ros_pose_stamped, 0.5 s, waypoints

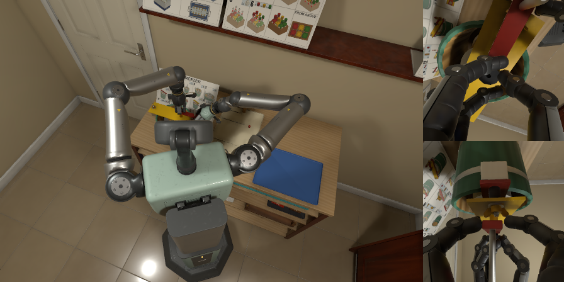R 507 -117 254, 34 61 -71, -87 49 0, 26, tips 0 -23 129, 23 102 129, 0 21 130, -23 102 129. L 550 -42 288, 3 -1 -100, -98 20 -3, 21, tips 0 14 142, 23 8 139, 0 -25 147, -23 8 139. Base. Camera -310 22 1327, 51 -15 -85, -24 -97 3
right_pose: {position: {x: 0.5073, y: -0.1175, z: 0.2539}, orientation: {x: -0.466, y: 0.800, z: 0.191, w: 0.326}}
right_gripper: {position: 0.0257}
right_thumb: {thumb_x: 0.0000, thumb_y: -0.0229, thumb_z: 0.1293}
right_index: {index_x: 0.0230, index_y: 0.1024, index_z: 0.1290}
right_middle: {middle_x: 0.0000, middle_y: 0.0205, middle_z: 0.1305}
right_ring: {ring_x: -0.0230, ring_y: 0.1024, ring_z: 0.1290}
left_pose: {position: {x: 0.5503, y: -0.0418, z: 0.2878}, orientation: {x: -0.634, y: 0.773, z: -0.014, w: 0.007}}
left_gripper: {position: 0.0212}
left_thumb: {thumb_x: 0.0000, thumb_y: 0.0142, thumb_z: 0.1424}
left_index: {index_x: 0.0230, index_y: 0.0083, index_z: 0.1391}
left_middle: {middle_x: 0.0000, middle_y: -0.0247, middle_z: 0.1470}
left_ring: {ring_x: -0.0230, ring_y: 0.0078, ring_z: 0.1390}
base: {forward: 0.0000, left: 0.0000, turn_left: 0.000}

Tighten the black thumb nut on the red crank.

right_pose: {position: {x: 0.5081, y: -0.1172, z: 0.2543}, orientation: {x: -0.466, y: 0.800, z: 0.192, w: 0.326}}
right_gripper: {position: 0.0255}
right_thumb: {thumb_x: 0.0000, thumb_y: -0.0223, thumb_z: 0.1284}
right_index: {index_x: 0.0230, index_y: 0.1026, index_z: 0.1296}
right_middle: {middle_x: 0.0000, middle_y: 0.0207, middle_z: 0.1304}
right_ring: {ring_x: -0.0230, ring_y: 0.1026, ring_z: 0.1296}
left_pose: {position: {x: 0.5512, y: -0.0395, z: 0.2890}, orientation: {x: -0.207, y: 0.978, z: -0.018, w: 0.004}}
left_gripper: {position: 0.0064}
left_thumb: {thumb_x: 0.0000, thumb_y: -0.0086, thumb_z: 0.1301}
left_index: {index_x: 0.0230, index_y: 0.0098, index_z: 0.1390}
left_middle: {middle_x: 0.0000, middle_y: 0.0032, middle_z: 0.1371}
left_ring: {ring_x: -0.0230, ring_y: 0.0094, ring_z: 0.1390}
base: {forward: 0.0001, left: -0.0001, turn_left: 0.000}
